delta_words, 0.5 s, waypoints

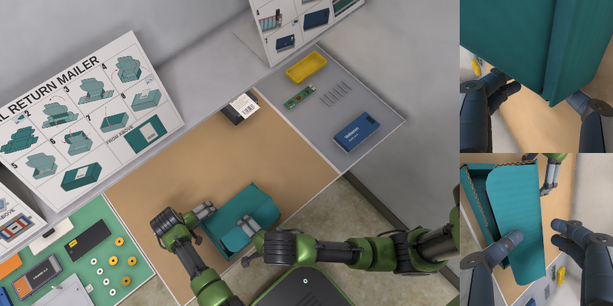R 11 1060 223, -46 68 57, -43 -73 53, 36, tips 0 -26 145, 12 27 146, -12 27 146. L -123 1210 310, 60 64 48, -50 77 -40, 39, tips 0 29 146, 12 -28 147, -12 -28 147. Base. Camera 2052, -4 91 41, 100 4 0

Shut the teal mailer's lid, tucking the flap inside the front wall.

R left 3 down 46 away 4 tipnear 2 tipright 2 open 2t500498501i500500500m500500500 L right 0 tipaway 0 open 1t500501500i500500500m500500500 B500500500
